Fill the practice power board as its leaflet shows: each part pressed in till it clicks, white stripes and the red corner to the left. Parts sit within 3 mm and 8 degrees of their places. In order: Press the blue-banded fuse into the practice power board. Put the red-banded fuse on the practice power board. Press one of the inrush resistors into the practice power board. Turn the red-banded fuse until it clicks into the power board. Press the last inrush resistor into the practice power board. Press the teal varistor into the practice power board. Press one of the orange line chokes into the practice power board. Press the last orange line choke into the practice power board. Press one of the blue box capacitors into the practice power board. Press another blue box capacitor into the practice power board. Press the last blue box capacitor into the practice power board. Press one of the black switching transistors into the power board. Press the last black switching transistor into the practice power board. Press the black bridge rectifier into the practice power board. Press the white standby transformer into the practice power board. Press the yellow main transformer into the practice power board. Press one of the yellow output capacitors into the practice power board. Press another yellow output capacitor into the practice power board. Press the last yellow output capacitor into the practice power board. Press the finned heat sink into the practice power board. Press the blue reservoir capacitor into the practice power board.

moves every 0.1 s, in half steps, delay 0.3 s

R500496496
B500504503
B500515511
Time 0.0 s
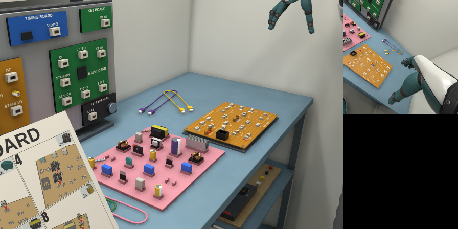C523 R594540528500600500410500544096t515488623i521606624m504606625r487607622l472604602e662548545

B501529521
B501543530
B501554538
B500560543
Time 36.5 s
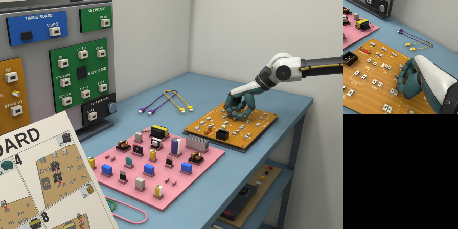C523 R558613520485597479414498552000t518538606i520551605m506544571r490540563l479539558e655546481

R500484497t501508496i500495497r500501498l500501498
Rt501508496i500494496m500501498l500501498
R500492497t501509495i500493496r500501498l500501498
Rm500501498
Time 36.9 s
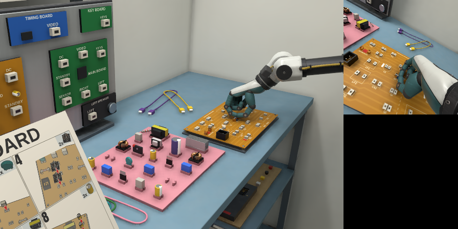C523 R559612520486597478414499552000t518540606i521550607m506544568r490540561l479540555e656545482

Rt501510495i501492495r499501498l500500498
Rt502511494i500491494m500500498
R497486497t501508495i499492495m500499500l500500499
R494470495500502500500t501500500i499500498m500499504r500500502l501499502
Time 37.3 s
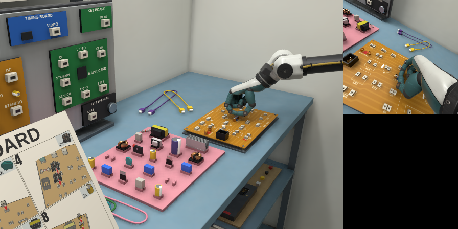C523 R559611520486597478414499552000t517541606i522550607m506545566r490541559l479541553e656545482

R477464491500510500500t501491500i499511500m500498508r500499504l501498506
R449474480501524498500t501488502i498515501m500500509r500498508l500499504
R422484471501534498500m500500506
R411490469501538498500t500494501i498507501l500500502
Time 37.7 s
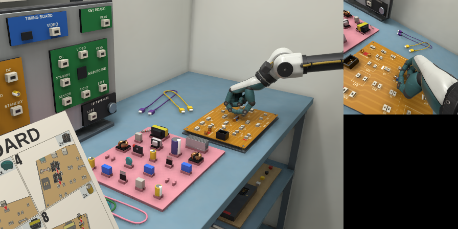C523 R558608520486597479415499553000t517540606i520551607m506544567r490542559l479540553e656544483

R412494470501538498500t500498499i499502500
R415496470501538498500t500499499
R437498475501528498500l501500502
R468498486
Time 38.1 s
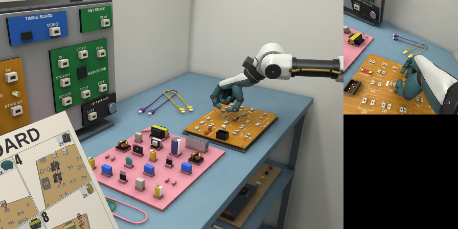C523 R541605515481597483432500573010t517529607i518566608m506543574r490540566l478539558e640558470

R494498495503504500500
hold
hold
hold
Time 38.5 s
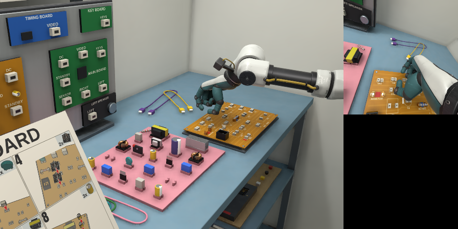C523 R532605512480597486441500581011t517529607i518565608m506543574r490540566l479539560e629561462

hold
R500496497
hold
R501494498e501506508
Re501514511
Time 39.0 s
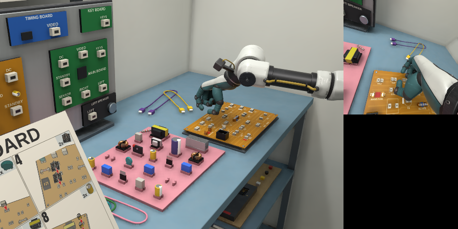C523 R532605512480597487441499581011t517529607i518565608m506543574r490540566l479539560e629562462

Re504522514
Re503524515
Re503526518
Re503528521
